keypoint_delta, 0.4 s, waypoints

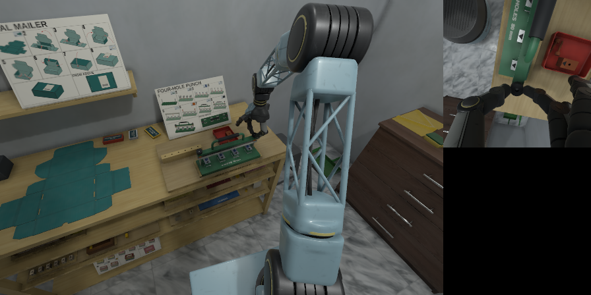R 172 682 778, 0 100 0, -57 0 82, 22, tips 0 -24 175, 30 106 170, 0 21 178, -30 106 171. Camera 1636, 0 71 70, 100 0 0

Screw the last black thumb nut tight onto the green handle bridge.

R500500499471500508528500492t500508497i500492505m500484494r500495502
